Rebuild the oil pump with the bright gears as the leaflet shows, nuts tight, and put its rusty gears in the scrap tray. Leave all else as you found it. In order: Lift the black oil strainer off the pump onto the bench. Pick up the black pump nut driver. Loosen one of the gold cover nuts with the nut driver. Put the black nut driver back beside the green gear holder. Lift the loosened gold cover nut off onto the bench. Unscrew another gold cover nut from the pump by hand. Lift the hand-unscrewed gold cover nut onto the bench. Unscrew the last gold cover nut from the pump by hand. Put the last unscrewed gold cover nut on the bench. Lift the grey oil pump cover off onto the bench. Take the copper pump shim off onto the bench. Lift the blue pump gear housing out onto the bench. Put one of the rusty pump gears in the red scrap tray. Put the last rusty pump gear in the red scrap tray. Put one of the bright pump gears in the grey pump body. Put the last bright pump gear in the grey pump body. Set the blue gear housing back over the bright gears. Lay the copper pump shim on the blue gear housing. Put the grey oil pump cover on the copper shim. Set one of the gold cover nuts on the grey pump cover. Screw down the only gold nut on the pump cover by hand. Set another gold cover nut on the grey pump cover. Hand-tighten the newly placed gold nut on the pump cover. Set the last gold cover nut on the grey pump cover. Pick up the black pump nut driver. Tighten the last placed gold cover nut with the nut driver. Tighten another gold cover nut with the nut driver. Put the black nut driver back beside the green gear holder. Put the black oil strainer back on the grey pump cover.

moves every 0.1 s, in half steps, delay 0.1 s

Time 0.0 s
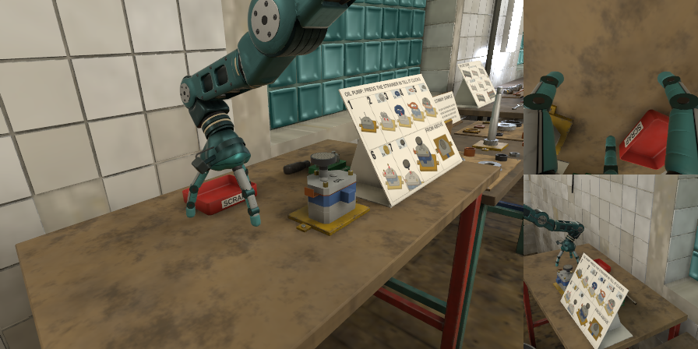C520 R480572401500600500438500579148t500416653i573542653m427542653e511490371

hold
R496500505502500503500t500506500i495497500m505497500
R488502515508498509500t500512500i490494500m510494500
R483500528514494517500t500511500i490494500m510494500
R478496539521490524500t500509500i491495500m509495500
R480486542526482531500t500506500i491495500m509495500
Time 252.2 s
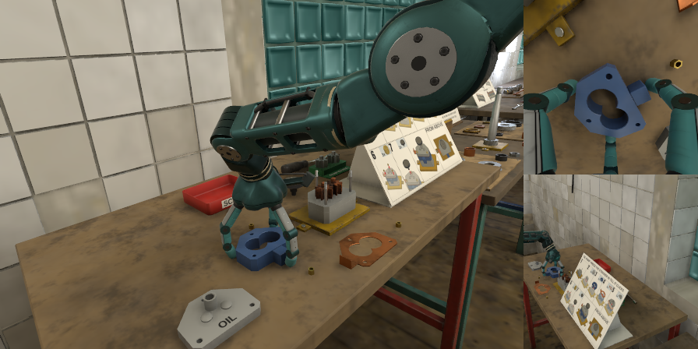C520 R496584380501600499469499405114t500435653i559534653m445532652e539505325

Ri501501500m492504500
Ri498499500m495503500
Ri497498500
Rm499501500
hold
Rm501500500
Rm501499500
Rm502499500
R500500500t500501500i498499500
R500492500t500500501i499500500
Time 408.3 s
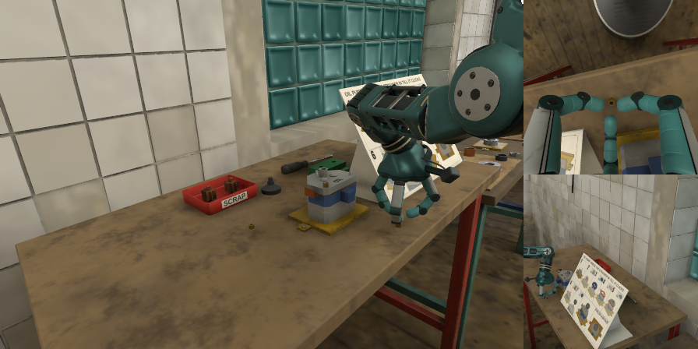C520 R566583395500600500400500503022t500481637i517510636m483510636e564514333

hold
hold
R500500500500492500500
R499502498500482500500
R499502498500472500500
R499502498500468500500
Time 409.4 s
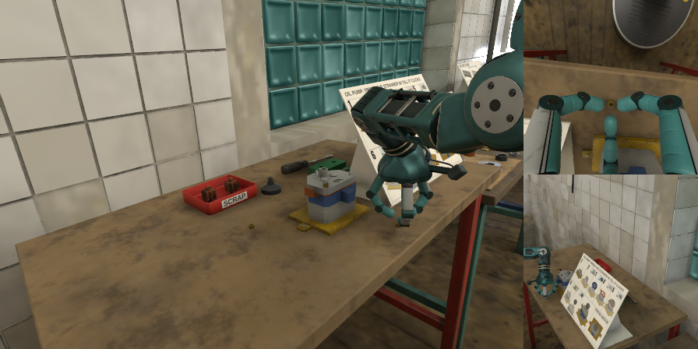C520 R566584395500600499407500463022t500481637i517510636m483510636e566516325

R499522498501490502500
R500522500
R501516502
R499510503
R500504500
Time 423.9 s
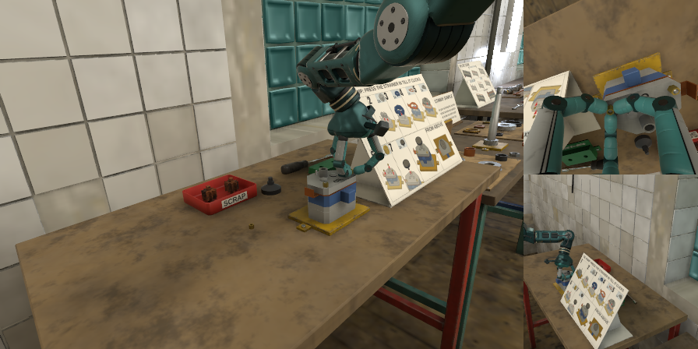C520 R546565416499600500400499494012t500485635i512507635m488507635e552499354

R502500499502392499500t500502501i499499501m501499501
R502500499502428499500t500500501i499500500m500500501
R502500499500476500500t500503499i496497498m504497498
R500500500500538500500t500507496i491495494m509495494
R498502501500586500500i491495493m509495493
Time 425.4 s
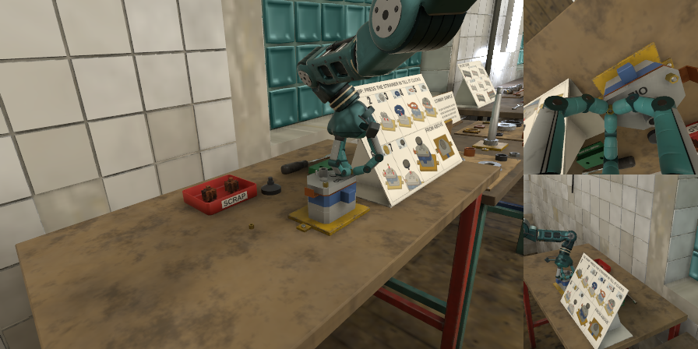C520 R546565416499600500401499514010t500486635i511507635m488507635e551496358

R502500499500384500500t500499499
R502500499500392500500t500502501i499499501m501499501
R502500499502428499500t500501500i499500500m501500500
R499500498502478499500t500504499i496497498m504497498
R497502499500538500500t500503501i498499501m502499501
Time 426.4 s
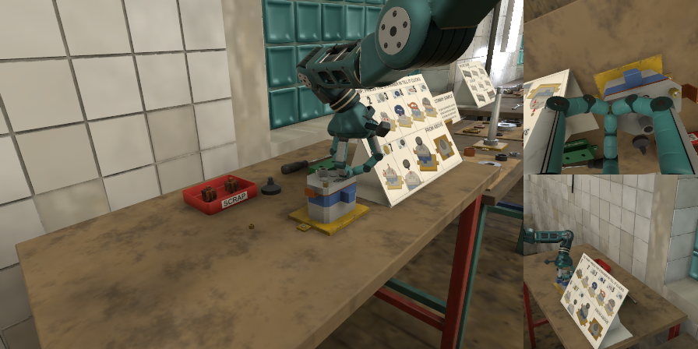C520 R546566416500600501405499530005t500488635i509505635m491505635e551493360

R502498499497574499500t500501499i498499499m502499499
R502498499498524501500t500499500i501500500m499500500
R500498500498462501500t500498500i502501500m499501500
R499500498500412500500t500498500i502501500m498501500
R499500498500388500500t500497500i502501500m498501500
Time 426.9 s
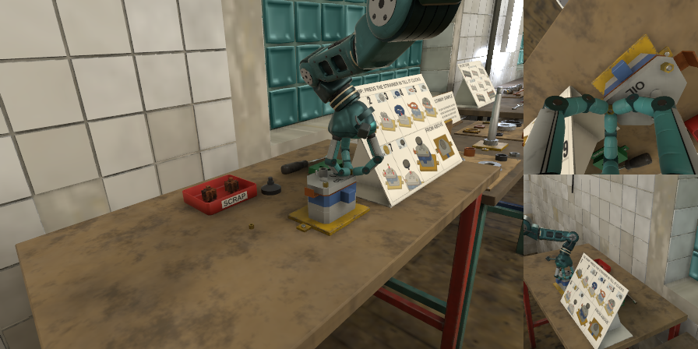C520 R546566416499600500406500534010t500486635i511506635m489506635e551491362

R501500497500384500500m498501500
R500500500502384499500
R502500499502390499500t500502501i499499501m501499501
R502500499502428499500t500504501i497498501m503498501
R502500499500478500500t500504501
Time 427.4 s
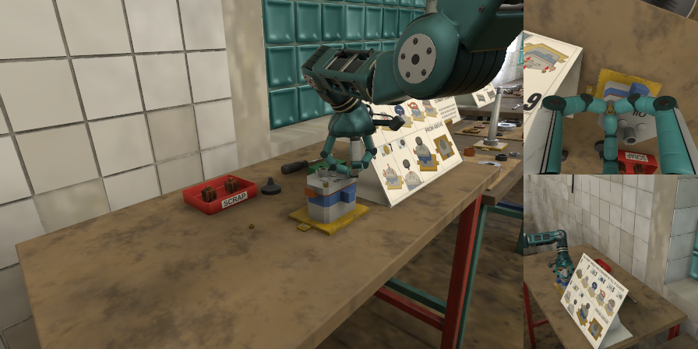C520 R546565416500600500416500446010t500486636i512507636m489507636e555506345

R500502500501540502500t500501499i498499499m501499499
R498502501500586500500t500502498i496498497m504498497
R498500501500610500500t500505496i493496494m507496494
R499500503500616500500t500507495i492495493m509495493
R501498502500618500500t500506496i493496494m508495494
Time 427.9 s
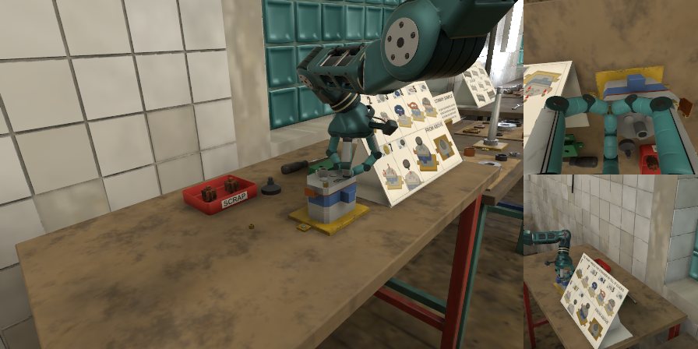C520 R546566416499600501401499511005t500488635i509505635m491505635e551497356

R502496499499610498500t500504497i495497496m506497496
R502496499497572499500t500501499i498499499m502499499
R502496499498524501500t500499500i501500500m499500500
R500498500498460501500t500498500i501501500m499501500
R500498500500412500500t500498500i501501500m498501500
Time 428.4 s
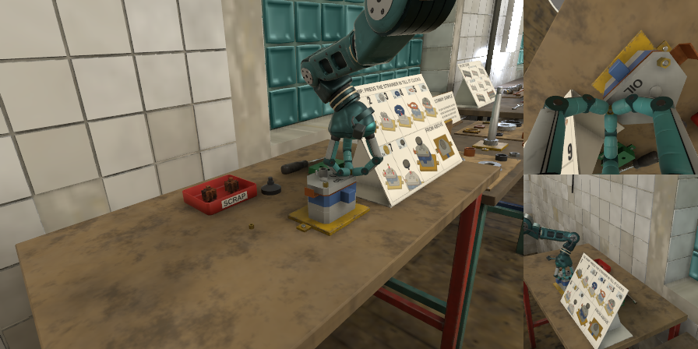C520 R546566416500600500414500551008t500487635i511506635m490506635e551488365

R499498498500388500500t500497500i502501500m498501500
R501500497500386500500m498501500
R502502499500384500500t500499500
R502502499502392499500t500502501i498499501m501499501
R502500499502428499500t500504501i497498501m503498501
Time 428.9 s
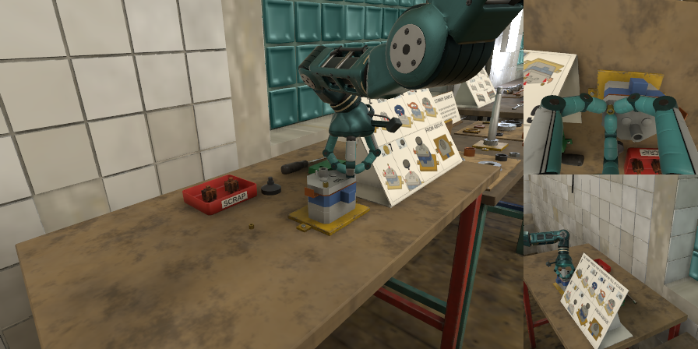C520 R546566416500600500410500456012t500484635i512507636m488507635e554505347

R499500498500476500500t500504501
R498500501501538502500t500501500i499499499m501499499
R498502501500588500500t500501498i496498496m504498496
R498502501500612500500t500504496i493496494m507496494
R501500502500616500500t500506495i492495493m508495493
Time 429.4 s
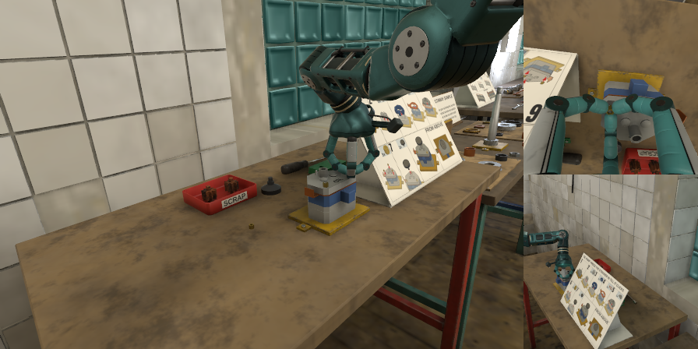C520 R546566416500600500400500491006t500487635i509505635m490506635e552500353

R501498502500616500500m507496495
R502496499499608498500t500504498i495497497m505497497
R502496499497572499500t500501499i498499499m502499499
R502496499498524501500t500499500i501500500m499500500
R500498500498462501500t500498500i501501500
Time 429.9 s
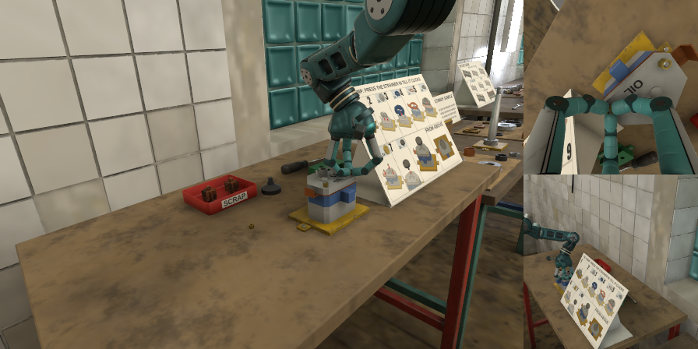C520 R546566416500600500419500558007t500487635i510506636m490506635e551486367

R499498498500414500500t500498500i501501500m498501500
R501498497500390500500t500498500
R501500497500384500500i501501499m498501500
R502502499500384500500
R502502499502392499500t500502501i498499501m501499501
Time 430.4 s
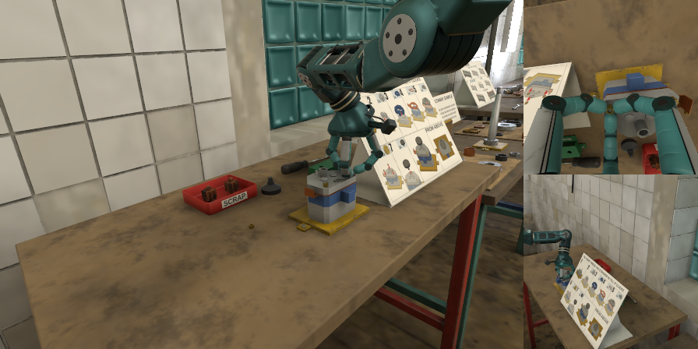C520 R546565416499600499403499474012t500485635i512507635m488507635e553502350

R502500499502428499500t500504501m503499501
R500500500500470500500t500504501
R500500500500494500500t500500499i499500499m501499499
Rt500501498i496498496m504498497
Rt500504496i493496493m507496494
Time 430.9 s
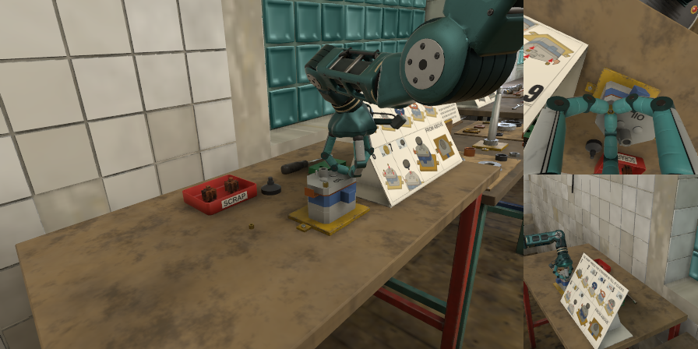C520 R546565416500600500417500444008t500487635i510506636m489506636e555506345

R500500500t500503498i494497496m505497496
R500500500500508500500t500504498i494496496m506497496
R500498500501544502500
R500500500501586502500
R500500500500610500500t500504498m506496496
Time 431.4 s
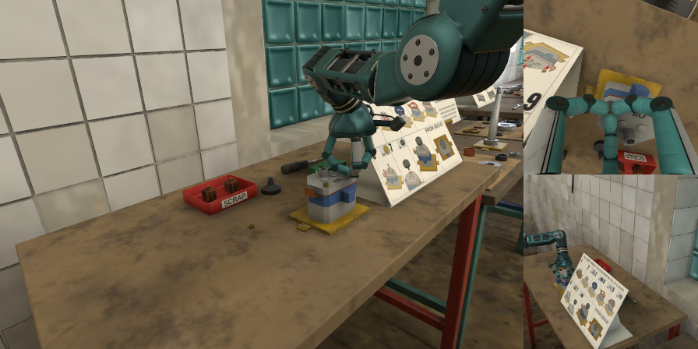C520 R546566416499600501404499471006t500488635i509505635m490506635e553503349

R500500500499616498500t500505498i493496496m507496495
R500498500497616499500t500506497i492495495m508495494
R500498500498608501500t500504498i494496496m506496496
R502498499500572500500t500501499i498499499m502499499
R502498499499524498500t500500499i500500499m501500500
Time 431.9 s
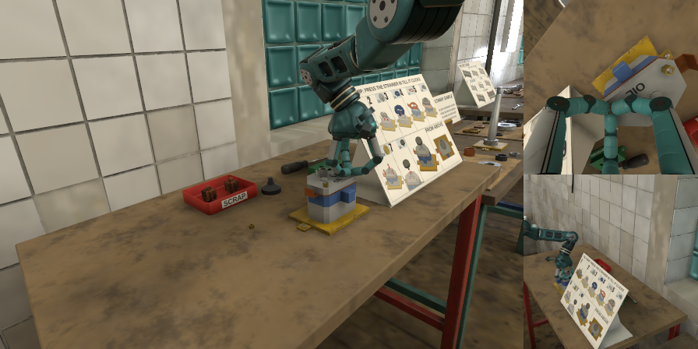C520 R546566416500600500418499558006t500489635i509505636m490506635e551486366

R500500500500462500500t500499500i501500500m499500500
R500500500500414500500t500498499i501501499m499501499
R499500498500388500500t500498499i502501499m498501499
R500500500500382500500t500497499m498501499
R500500500502384499500t500498500m498501500
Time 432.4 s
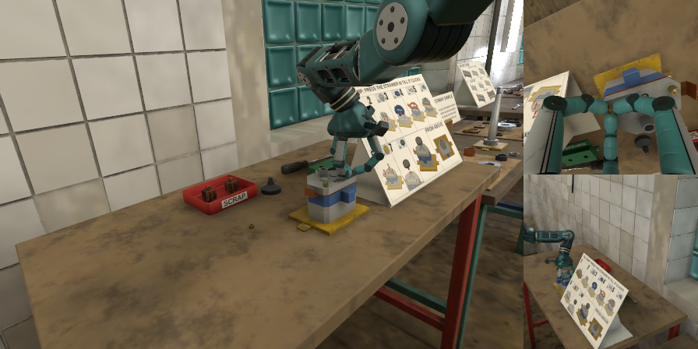C520 R545566416499600499400499494011t500485635i512507635m488507635e552499354

R502500499502392499500t500498502i499499502m501500502
R502500499502428499500t500500501i499500500m501500500
R502500499500476500500t500504499i496497497m505497497
R500500500501538502500t500505500i498499500m503498500
R498502501501586502500t500504501m500500501
